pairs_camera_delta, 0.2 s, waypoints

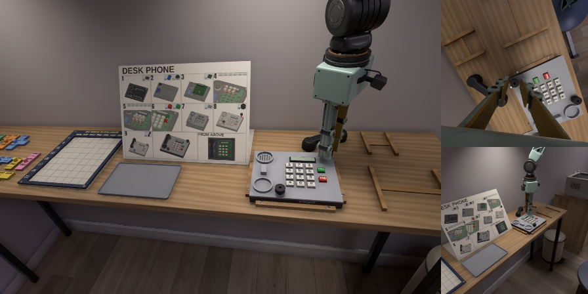R 300 -1 702, 11 79 61, -69 50 -53, 35. Camera 520, -11 -79 -61

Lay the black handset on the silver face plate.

position x=-1 y=-11 z=-6 rotation rx=-0.1 ry=-1.0 rz=-0.8
